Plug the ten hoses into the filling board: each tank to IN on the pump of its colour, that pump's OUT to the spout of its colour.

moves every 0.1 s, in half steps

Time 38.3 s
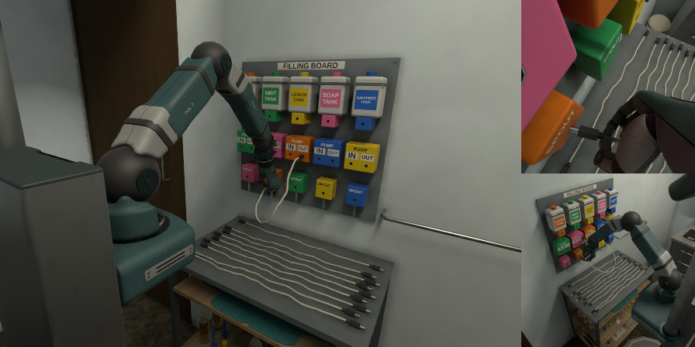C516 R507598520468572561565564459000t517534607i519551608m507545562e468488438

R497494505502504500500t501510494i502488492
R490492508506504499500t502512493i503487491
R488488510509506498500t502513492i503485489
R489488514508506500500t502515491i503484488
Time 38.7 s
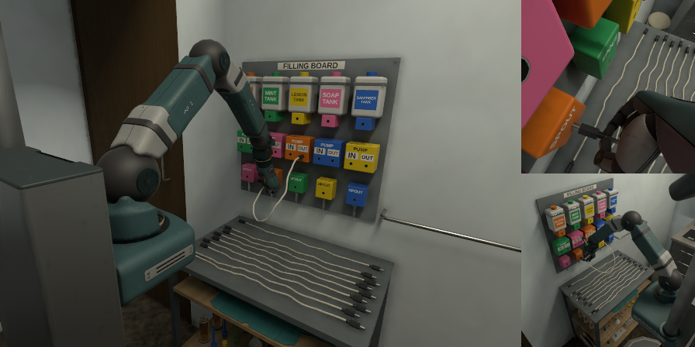C516 R505597521470570565564565459000t517535606i519551608m507545562e467486437

R500490520t502516491i504484488
R510494529
R516496532
R516496532
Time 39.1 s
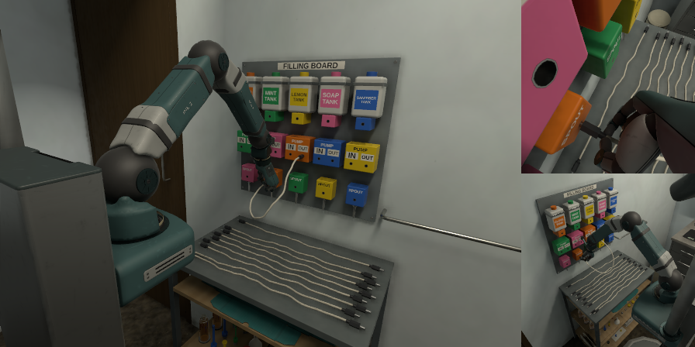C516 R505596524471569566563566459000t517535606i519551608m507545562e467487438

R518496532502500498500
R518500532
R516500532t504515492
R510494529
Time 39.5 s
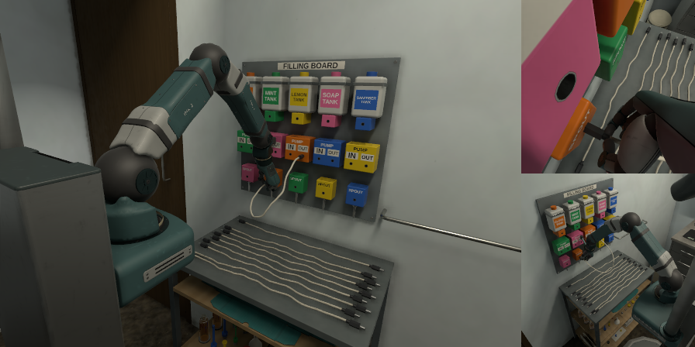C516 R506596526471569566563566459000t513536605i519552608m507545562e467489439

hold
R511492525
R507494516
R503498507
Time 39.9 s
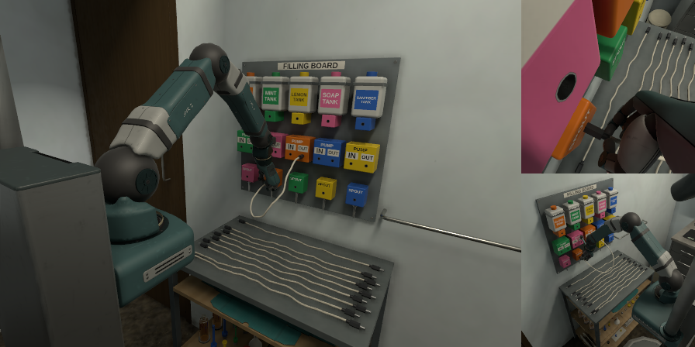C516 R506596526472569567563566459000t513536605i519552608m507545562e467489439

R500498500
R497498497
hold
hold
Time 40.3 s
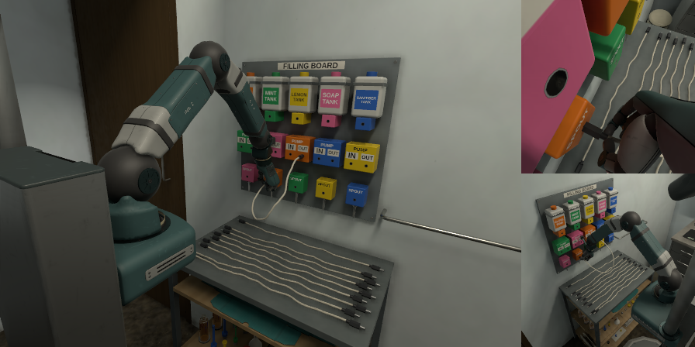C516 R506596525472569567563566459000t513536605i519551608m507545562e467487438

R498498500
hold
hold
hold
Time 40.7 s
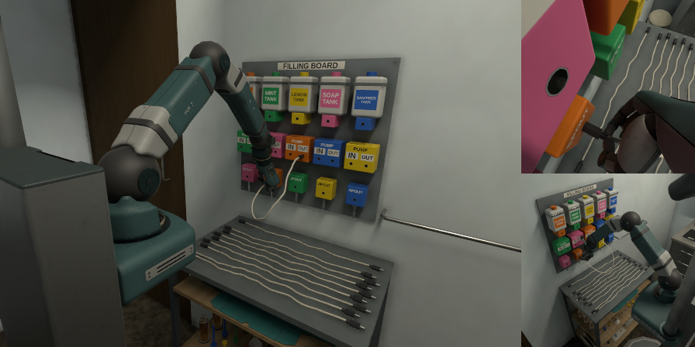C516 R506596525472569567563566459000t513536605i519551608m507545562e467487438

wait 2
Rt505510495i502489492m500500502
Rt504502499i500501497m500499507
Rt504497501i499509499m500500508
Rt504496502i498510500
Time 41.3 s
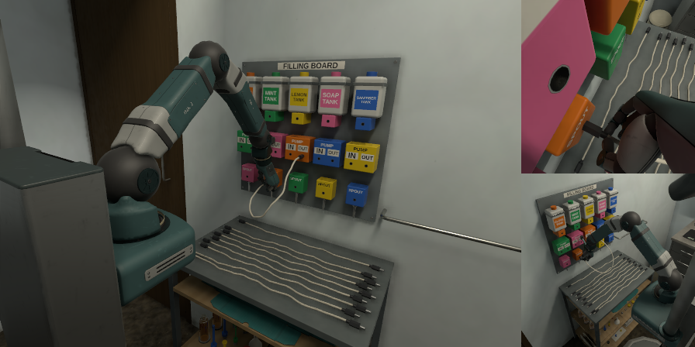C516 R505596525471569567564566460000t515535605i519556607m507544568e467487438

Rt503495501i499508500m499501504
Rt501498500i499504500
Ri500501500
R501498496i500499500m500499501
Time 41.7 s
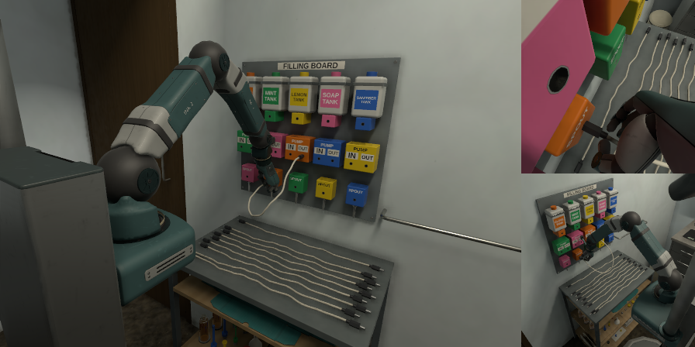C516 R506596525471569567564566460008t518531606i518563608m506545572e467487438

R500488482
R500472463500502500500m500499501
R485452446500498498500m500499501
R469440436499490496500
